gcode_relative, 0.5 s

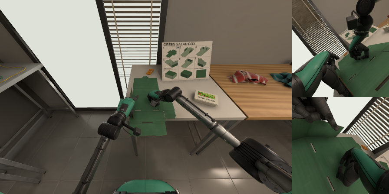R 559 -42 858, 13 8 -99, 81 56 15, 0, tips 16 36 105, 18 58 108, 6 44 74, -10 40 67, -22 39 60. L 491 63 917, 64 -19 -75, -71 23 -67, 75, tips 6 17 120, 15 -103 125, 6 -43 75, -10 -40 66, -22 -39 60. Base. Head 0 39. Camera 119 2 1341, 72 0 -69, 0 -100 0

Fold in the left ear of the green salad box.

T1 G91 G1 X0.0 Y0.0 Z0.0 A0.0 B0.0 C0.0 S7.0
T1 M100 (thumb) 0.9 0.3 -0.3
T2 G91 G1 X49.6 Y-1.7 Z11.9 A0.1 B0.1 C8.7 S67.0
T2 M100 (thumb) 5.2 -3.6 1.0
M100 (base) 0.1 -0.2 0.0
